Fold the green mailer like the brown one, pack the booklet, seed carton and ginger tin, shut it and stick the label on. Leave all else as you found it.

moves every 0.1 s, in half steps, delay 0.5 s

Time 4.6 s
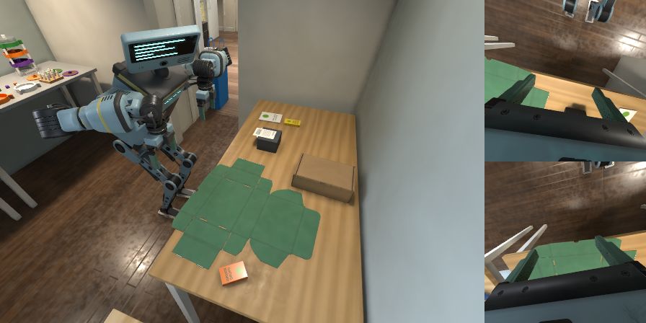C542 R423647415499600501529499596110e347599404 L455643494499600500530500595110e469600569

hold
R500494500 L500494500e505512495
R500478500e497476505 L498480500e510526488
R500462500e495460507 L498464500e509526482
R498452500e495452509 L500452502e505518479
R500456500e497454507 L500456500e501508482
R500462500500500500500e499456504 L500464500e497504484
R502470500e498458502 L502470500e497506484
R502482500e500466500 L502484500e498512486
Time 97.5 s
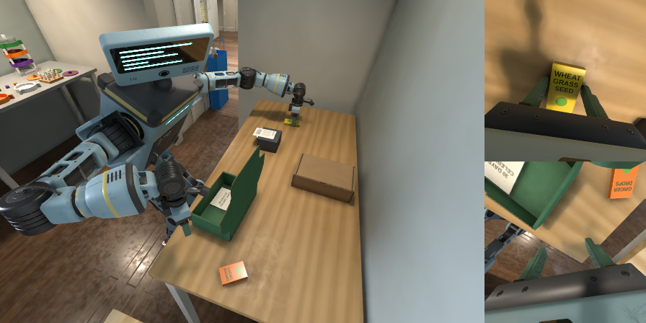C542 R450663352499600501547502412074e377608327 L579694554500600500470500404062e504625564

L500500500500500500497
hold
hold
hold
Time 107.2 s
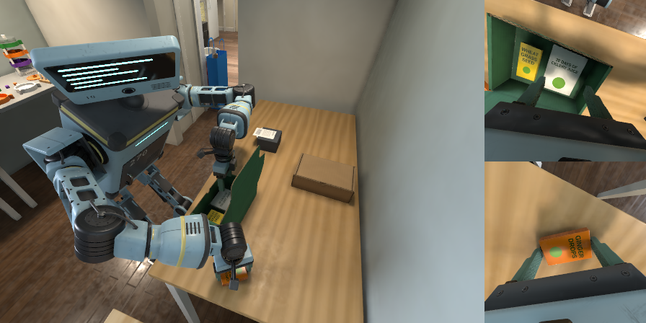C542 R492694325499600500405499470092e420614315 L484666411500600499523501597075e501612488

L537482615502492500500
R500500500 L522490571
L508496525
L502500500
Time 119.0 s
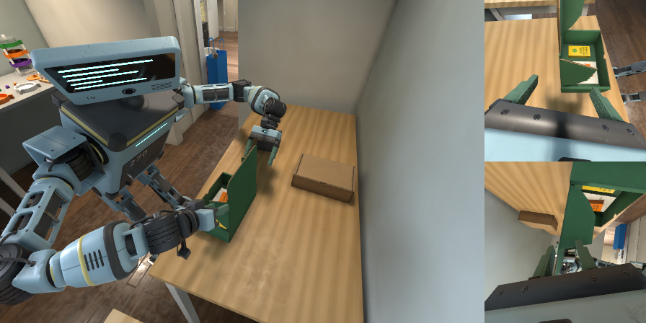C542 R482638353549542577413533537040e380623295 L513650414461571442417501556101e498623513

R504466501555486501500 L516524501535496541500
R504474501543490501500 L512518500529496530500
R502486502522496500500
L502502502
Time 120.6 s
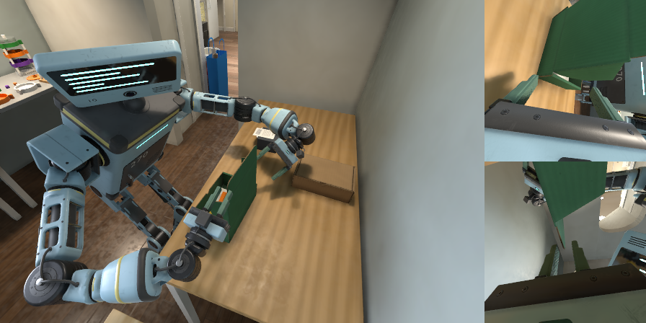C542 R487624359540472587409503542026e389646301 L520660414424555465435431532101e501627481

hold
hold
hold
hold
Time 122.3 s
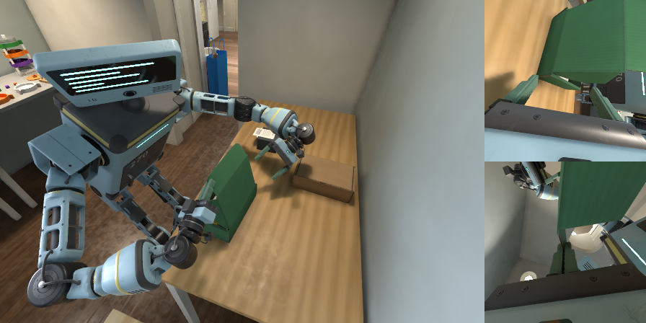C542 R470630370523481595437572530002e384653302 L520660414424555465435431532101e501627481

R474546512472502442500e478506500 L452506405
R477546510472500444500 L448508409
R481548507470500444500 L444516416
R483548507470502442500 L436522421
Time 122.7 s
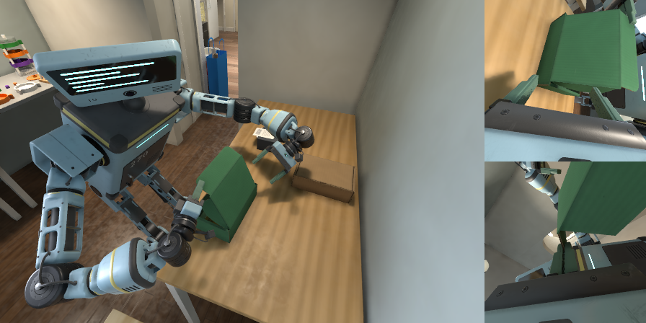C542 R462638374517492598474596512002e379656302 L513660400424555465435431532101e499628472

R487546506472502442500 L429528427
R490544504472500442500 L431532438
R494542501470500442500 L452528465
R498542500470500442500 L476518492498500498500
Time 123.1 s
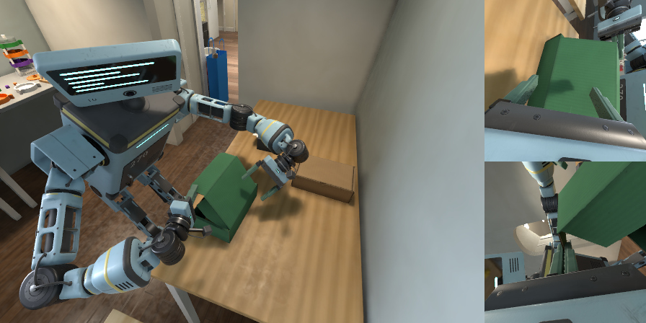C542 R457647377516505599516598493002e375658303 L502662381424555466435431532101e495629460

R502540500472500442500 L489516506
R504536499473500446500 L491514508
R502522500482500466500 L495508505
hold
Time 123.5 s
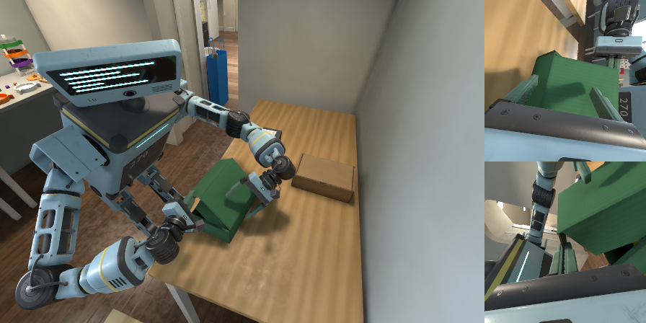C542 R455657378522516596555579474002e370661304 L488668368424555466435431532101e492633455

hold
L500502500
L498502500500500498500
hold
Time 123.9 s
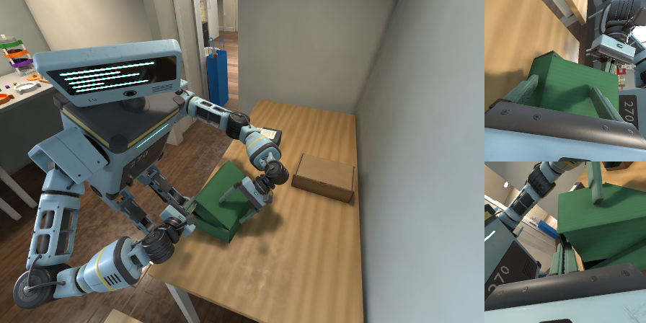C542 R455664378528524593578550463002e366664305 L486671370424555465435431532101e493635458

R500498498497500496514
R495498497
R493498497
hold
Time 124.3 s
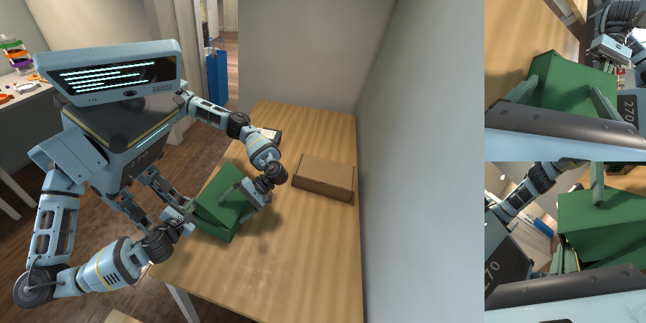C542 R455664378528524593578550463002e366664305 L486671370425555465435431532101e493635458

R491502481
R476500451 L496502501
R455478449499508494484
R440438478498520486500e400418472
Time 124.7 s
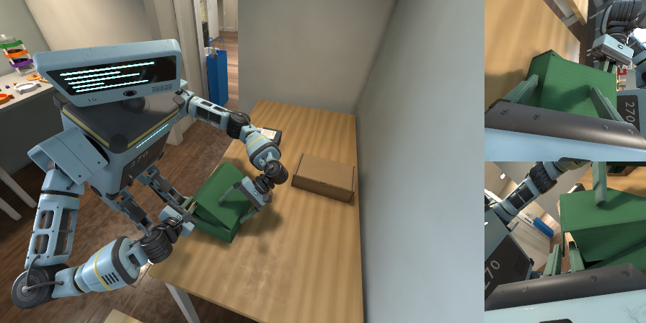C542 R454664378529524593579548463016e365663305 L486671370425556464434432532101e494635458

R457424521493526481500 L496502501
R501438557493528481500 L496502501500500498500
R534458571495526481500
R544480572 L502502500
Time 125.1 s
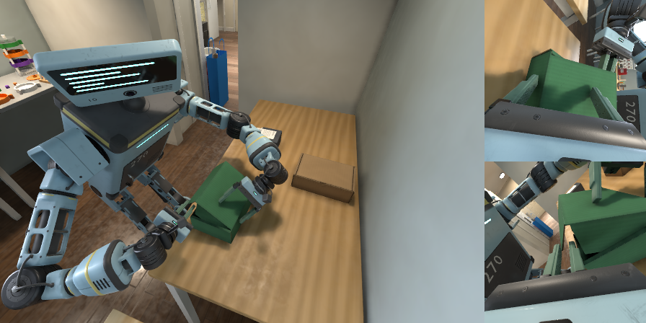C542 R449662370532524592579547461016e357659302 L486671370425556465434432532101e494635459

R539504564501504496500
R525524540 L498500500
R511536514
R508542497
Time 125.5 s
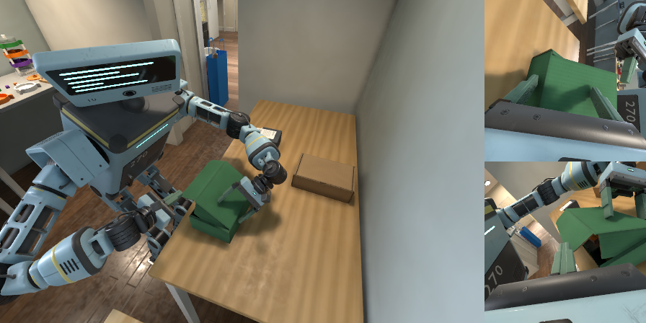C542 R447649380552522582575534443000e351648299 L486671370425556465434432532101e494635459

R515542491
R524544488 L500500500500500498500
R530542485 L500502500
R528538485 L498504500497500496500
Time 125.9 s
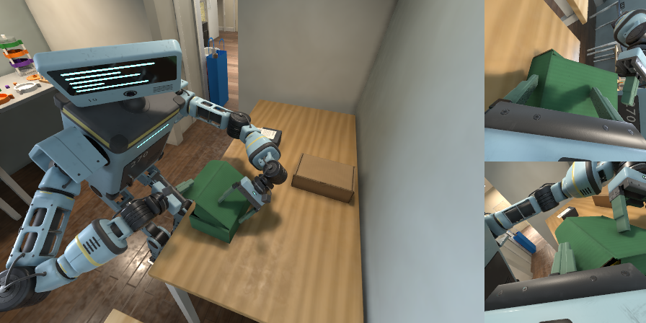C542 R453653389554521581575533442000e360655301 L486671370425556465434432532101e494635459

R522532488 L498506500497500494500
R511532492498502500500 L496510503494500489500
R501536496 L492516503493500485500
R496532501 L490516504494502487500e508494523
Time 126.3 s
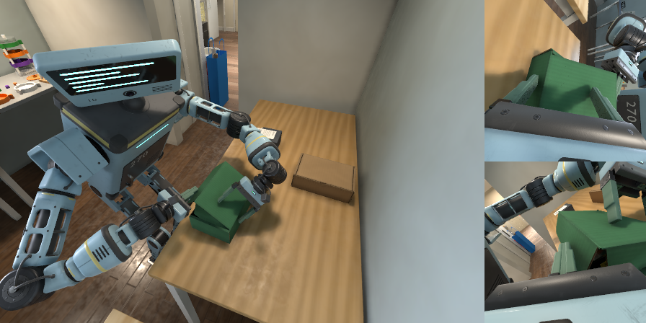C542 R457661387554520582575533443000e361661303 L485671370426557465433433532101e494635459

R494522501 L490514504496502488500
R490514504 L490514502496502488500
R485508505 L492516503496500488500
R466494502 L492520503496500488500
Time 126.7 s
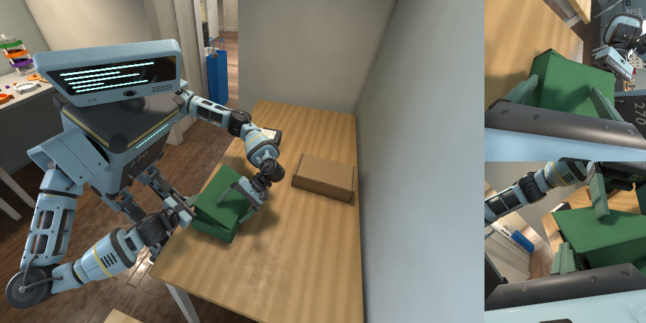C542 R458669386554521582575532443000e361664305 L485673370432562461427442535101e496635464

R447482497 L496518501494500487500
R455474485 L496518501493502485500
R474472478 L496518501493502483500
R486472474 L498518500493500485500
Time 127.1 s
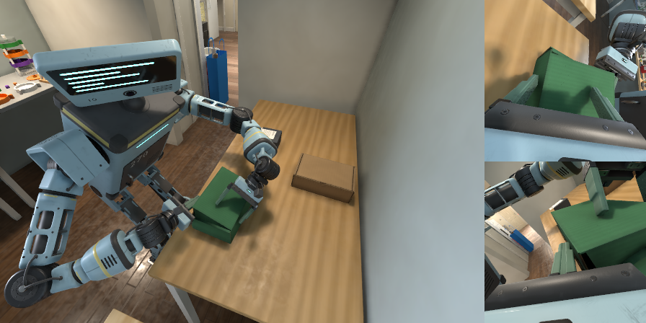C542 R455671387554521581575532442000e358665306 L484675371438566458422450538101e497634467

R488474476 L498514500494500487500
R491484485
L500500500499500496500
L508480499
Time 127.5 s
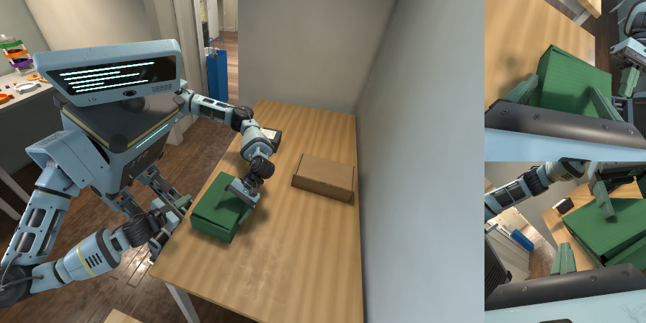C542 R447666383555521581574532442000e349657303 L483679371445570455417461541101e498634471

L514454498
L515434504
L510436509
L503460508
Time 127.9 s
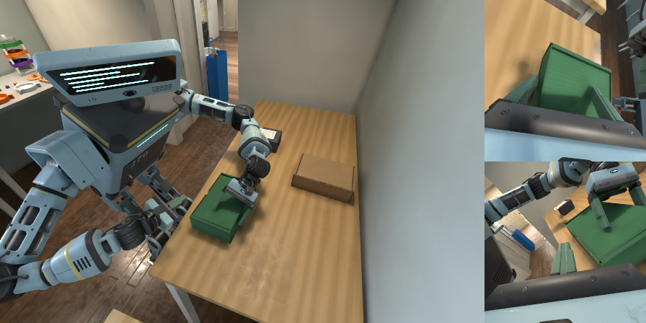C542 R445663381554521581575532442000e347653302 L483679371448572453416466541101e498634472

L500486502
R500500500
hold
R502498498496498501530 L501498506500498502460
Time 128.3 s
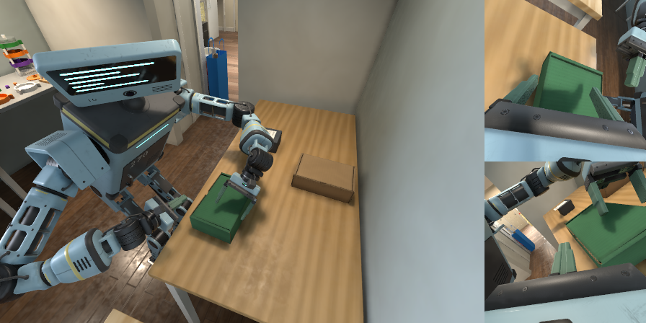C542 R446663381554521581575532442000e347653302 L486668372449572453415466541101e499628473

R514488488476492504500e533490489 L508488539499490508500
R530478475455488508500e566492485 L517476576498480514500
R544482474443486511500e599496488 L523474600498466523500
R547494478441484514500 L521480604497456533500
R549500480440480516500 L522486606498450537500
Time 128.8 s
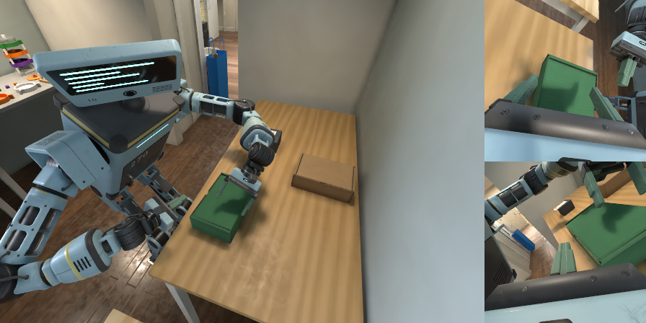C542 R446663381554522581575532442006e347653301 L486666372448572453415466541095e500627474

R553502479438476518500 L522494610498450537500e466506648
R560502480438472518500 L521498616498452535500
R564502481440470520500 L520502618498454535500
R551500488454474516500 L520500618497454533500
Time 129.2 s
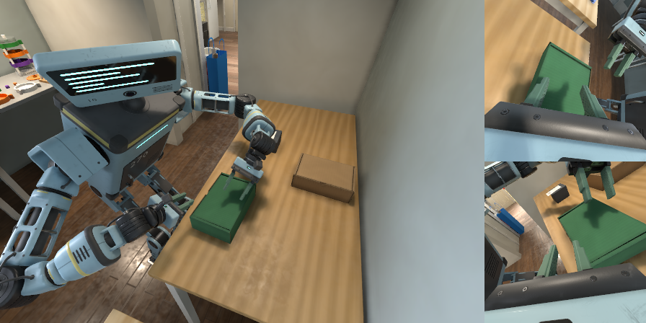C542 R454660375542555572580515442030e366652299 L490661391450563440415452521061e501629500

R523500494477486508500 L520502620497456531500
L518500621497458531500
L516500619499458531500
L518502619499458531500
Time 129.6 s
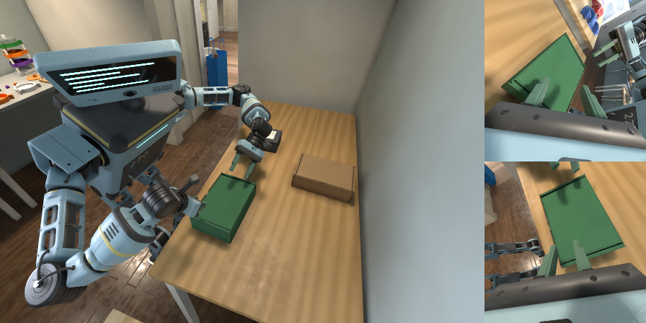C542 R465661371524583550588503453030e398644304 L494660412459552425425434495061e490630531

L518504621499458531500
L518502623497458531500
R500500500 L520500622497456533500e400458547
L523502624498452535500e401464537
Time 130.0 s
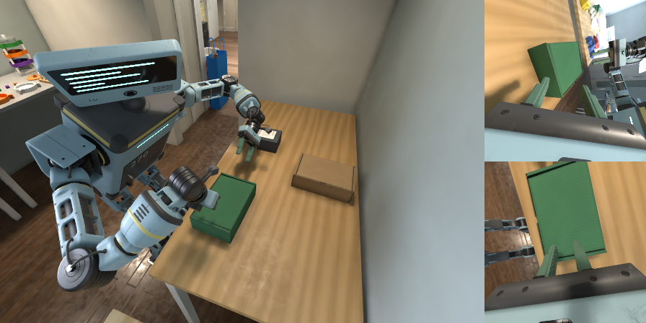C542 R470661370515591538592502460030e405641306 L498660438476542413449418474061e470627555

L524502622498448537500e409464525
L524504618498446539500e414464518
L524508610498444539500
L523516602496444539500
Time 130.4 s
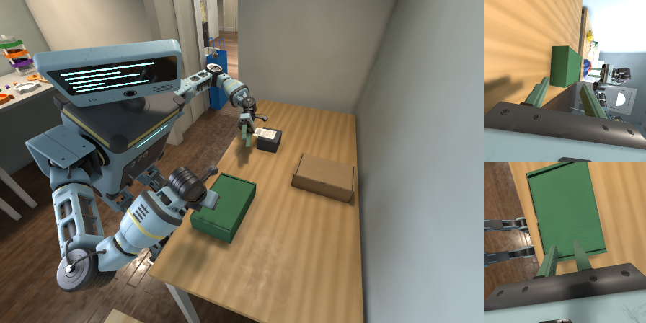C542 R470661370515591538592502460030e405641306 L502660464496538408480409464061e449617568

L524526595497442541500
L526540593499456533500
L528554597501478516500
L523550577
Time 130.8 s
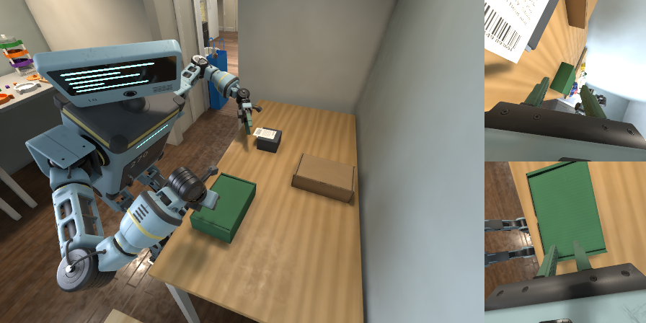C542 R470660370515591538592502460030e405641307 L508661490522539411521409465061e430610572

L512526537
L503506506500500500500
hold
hold
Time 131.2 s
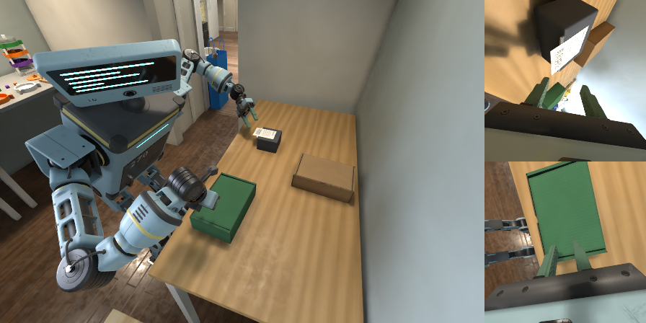C542 R469661370515591538592502460030e405641306 L514669514541547422554418480061e426606572

hold
hold
hold
hold
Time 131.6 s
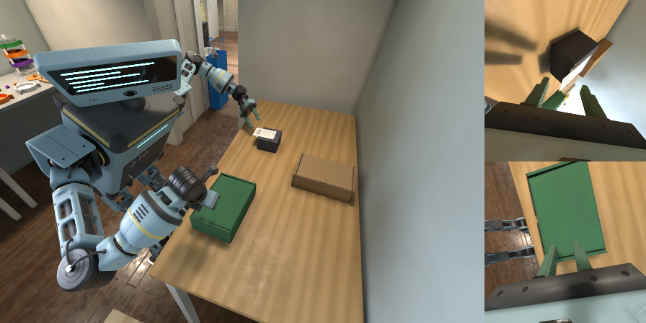C542 R470661370515591538592502460030e405641306 L515673518542547422554418480061e427608572

R500502498
hold
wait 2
L508500489
L514500477
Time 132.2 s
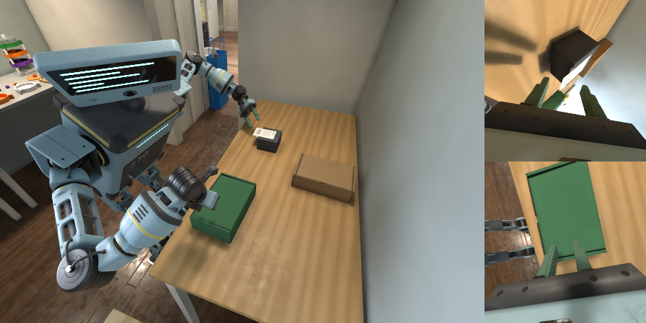C542 R470661370515591538592502460030e405641306 L515673518542547422554419480061e427607572

L517502471500498500500
L517502471
L515500471
L514502473500500500460
L510500484500500500460
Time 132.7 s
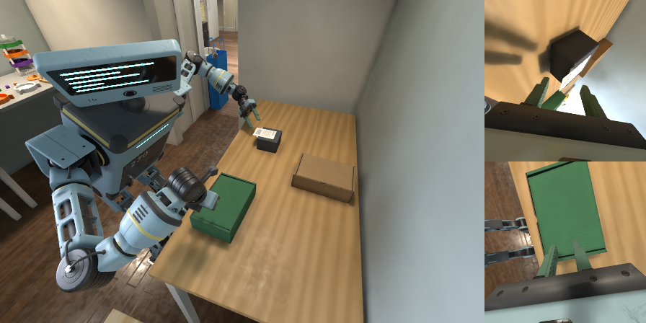C542 R469661370515591538592502460030e405641306 L517673516542547422554419480061e429608572

L503500495500498500460
L500500500500498500462
L500500500500500500500
hold
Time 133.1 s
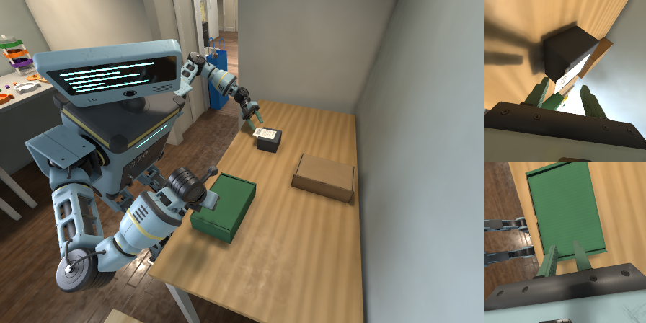C542 R470661370515591538592502460030e405641306 L520673510542547422555419480052e433609572

L500496500
L500474500
L498448500e478486502
R500500500 L496436501e476478500
